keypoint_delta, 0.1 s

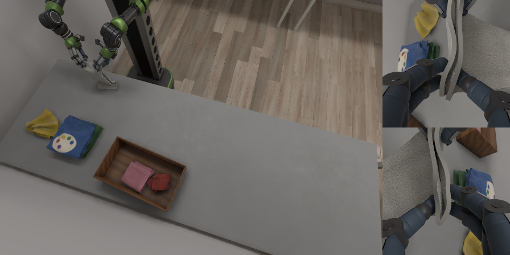R -612 838 688, 34 56 -75, -18 -75 -64, 3, tips 0 -13 148, 12 7 148, -12 8 148. L -522 837 661, -69 57 -46, 19 74 64, 3, tips 0 13 147, 12 -6 148, -12 -8 148. Base. Camera 1835, 1 94 34, 100 -1 0

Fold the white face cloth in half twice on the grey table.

R495513482498500499500507504t500512495i500491496m500491496 L495514481500499500501506505t500489496i500507497m500507497 B500500500
